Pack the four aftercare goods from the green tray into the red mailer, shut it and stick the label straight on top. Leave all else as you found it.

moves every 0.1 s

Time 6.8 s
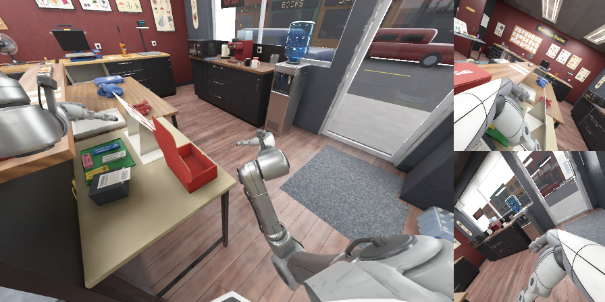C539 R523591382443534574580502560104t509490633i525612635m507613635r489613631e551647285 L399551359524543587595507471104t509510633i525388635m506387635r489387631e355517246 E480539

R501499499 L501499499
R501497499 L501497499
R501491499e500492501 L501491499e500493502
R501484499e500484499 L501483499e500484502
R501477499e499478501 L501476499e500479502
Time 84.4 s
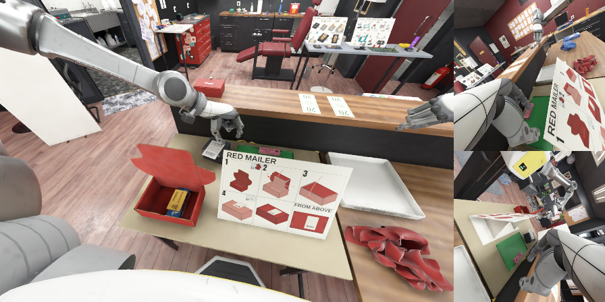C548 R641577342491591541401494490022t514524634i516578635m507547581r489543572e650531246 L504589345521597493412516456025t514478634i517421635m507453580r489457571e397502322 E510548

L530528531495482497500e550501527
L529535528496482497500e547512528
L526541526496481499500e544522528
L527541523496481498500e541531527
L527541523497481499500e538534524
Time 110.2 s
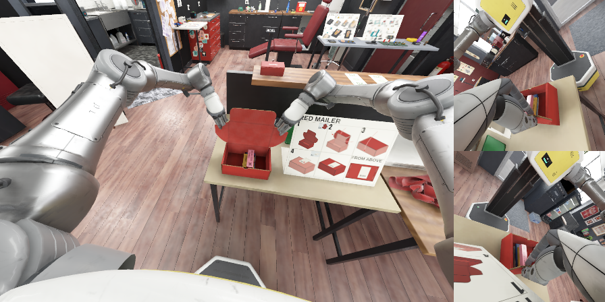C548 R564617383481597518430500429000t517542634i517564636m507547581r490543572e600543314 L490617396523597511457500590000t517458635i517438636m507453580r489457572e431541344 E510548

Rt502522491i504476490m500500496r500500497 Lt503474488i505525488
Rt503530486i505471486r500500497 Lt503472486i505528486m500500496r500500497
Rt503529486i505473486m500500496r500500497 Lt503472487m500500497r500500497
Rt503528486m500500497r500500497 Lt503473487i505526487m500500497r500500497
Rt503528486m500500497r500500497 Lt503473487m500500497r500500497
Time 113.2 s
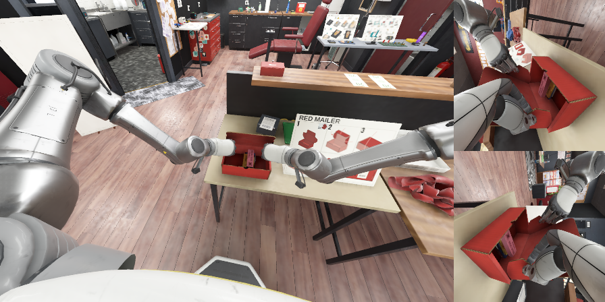C548 R548629361523561576404501528000t518547633i518559635m507549567r489547560e624541297 L498629369503561579400499505000t518454633i518441634m507451568r489453560e405542338 E510548

R498524488518500493500t502526488e498551503 L499524488519500501500t503475488e505551502
R498525489518500493500t502525488 L498525489520499501500t503475488e506551501
R499525491518500493500t502526487 L498525491520500501500t503475488e510550499
R499524493517500493500t502526487e492547499 L499524492518500502500t503475488e508547496
R499516495511500495500t502526487e495534497 L499516495512500502500t503475488e504532496
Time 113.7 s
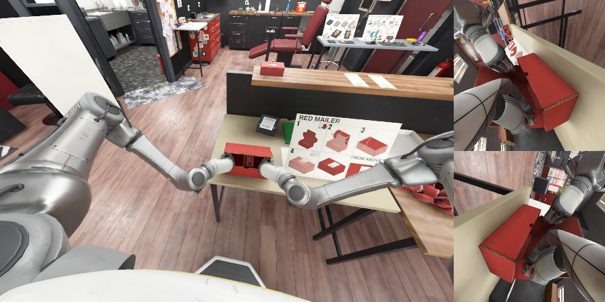C548 R547640356529532590404502530000t518546633i518559635m507549567r489547560e622565297 L497640365502532595400497503000t518454633i518441634m507451568r489453560e407566338 E510548

R499507497t502526487e498515498 L500507497t503474488
R499502498501500498500t502526487 L500502498t502474488
Rt502526487 Lt503474488
Rt502526487 Lt503474487
Rt502520491i504479491 Lt502480491i504519491
Rt500507498i501493498 Lt500493498i501507498
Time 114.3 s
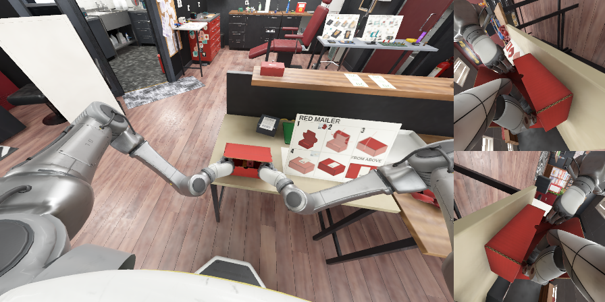C548 R547642356530527592405504530000t518546633i518559635m507549567r489547560e622569297 L497642365502527596400496503000t518455633i518441634m507451568r489453560e407570337 E510548

Rt500499500i501500500 Lt500501500i500499500
Ri500501500
Rt500500499 Li500499500
Rt500501499i499501500 Lt500499499i500499500
Rt500499499i500503500 Lt500501499i500497500
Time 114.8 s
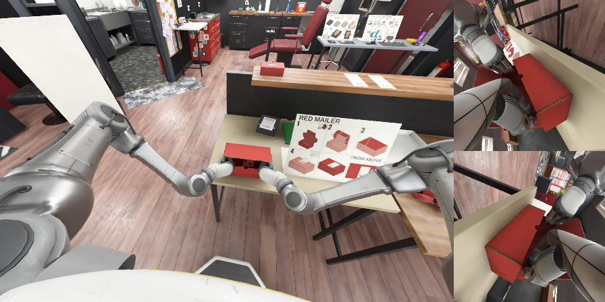C548 R547642356530527591405504530000t517543634i517561635m507549567r489547560e622569297 L497642365502527596400496503000t517458634i518440634m507451568r489453560e407570337 E510548

Rt499493500i499506500m500498503r500499503 Lt499507499i499494500m500501503r500501503
Rt498491500m500499505r500499506 Lt499508500i499494501m500501504r500501506
Rt498491500m500499508 Lt499508500m500502508
Rt499496501r500499506 Lt499504501m500501504r500501506
Rt500500501m500500503r501499505 Lt500501501m500502505r500502505
